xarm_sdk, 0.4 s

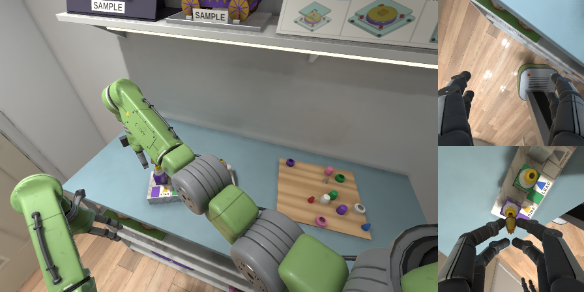R 584 155 181, 0 0 -100, -90 -43 0, 14, tips 19 -15 147, 18 15 147, -18 9 144, -18 -10 144. L 396 335 73, 0 0 -100, 0 -100 0, 126, tips 18 74 147, 18 -74 147, -18 -74 147, -18 74 147. Base. Head -10 45. Camera 114 -11 690, 70 -12 -71, -17 -99 0
right.set_servo_cartesian([583.9, 155.1, 181.0, -179.9, -0.1, -64.8])
right.set_gripper_position(96)
right.move_thumb(18.5, -14.9, 146.7)
right.move_index(18.4, 15.2, 146.9)
right.move_middle(-18.4, 8.6, 144.4)
right.move_ring(-18.4, -9.9, 144.5)
left.set_servo_cartesian([395.9, 335.3, 73.1, 179.9, 0.1, 0.0])
left.set_gripper_position(850)
left.move_thumb(18.4, 74.0, 146.6)
left.move_index(18.4, -74.1, 146.5)
left.move_middle(-18.4, -74.1, 146.5)
left.move_ring(-18.4, 74.1, 146.5)
base.move(0.0, 0.0, 0.0)
head.move(-9.9, 44.9)

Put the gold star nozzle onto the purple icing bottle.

right.set_servo_cartesian([586.0, 150.8, 164.9, -179.8, -0.1, -64.8])
right.set_gripper_position(0)
right.move_thumb(18.5, -9.7, 145.1)
right.move_index(18.4, 8.3, 144.6)
right.move_middle(-18.4, 8.2, 144.4)
right.move_ring(-18.4, -9.6, 144.5)
left.set_servo_cartesian([395.6, 335.0, 73.3, 180.0, 0.0, 0.0])
